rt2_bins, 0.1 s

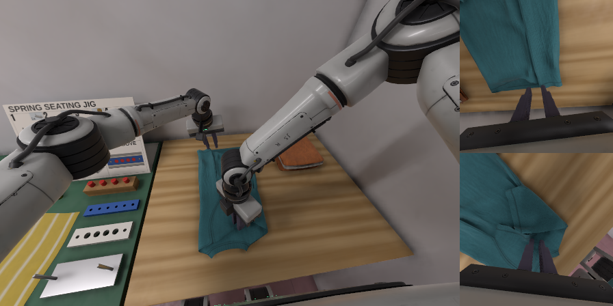R 326 -58 778, -8 -4 -100, -86 -51 9, 14. L 659 9 816, 28 -10 -96, -1 99 -11, 26. Base. Head -7 46. Camera 150 -10 1284, 69 -8 -72, -12 -99 0

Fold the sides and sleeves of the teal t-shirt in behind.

0 128 125 135 128 127 129 200 122 129 136 128 130 128 204 128 128 128 128 128
